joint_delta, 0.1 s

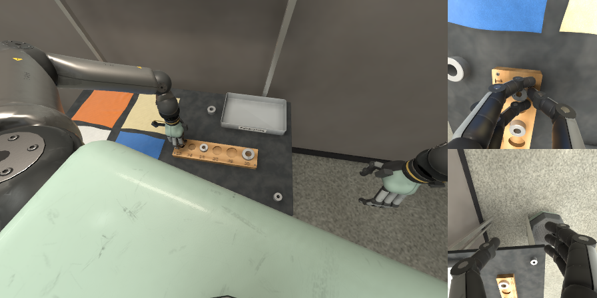R joints 115 67 -129 121 -72 0 -53, 416 -361 193, -1 0 -100, -97 -24 1, 77, tips 0 -48 145, 23 46 147, 0 47 147, -23 46 147. L joints 76 66 -108 109 -66 -10 -36, 379 364 48, -11 -2 -99, 97 23 -11, 21, tips 0 16 143, 23 11 140, 0 -23 148, -23 9 140. Torso joints 879. Base. Camera 112 25 735, 41 17 -90, 39 -92 0

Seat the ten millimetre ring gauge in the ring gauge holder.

R500500500500500500500499t500500500i500500500m500500500r500500500 L499500500500501499501485t500484494i500500500m500528489r500500500
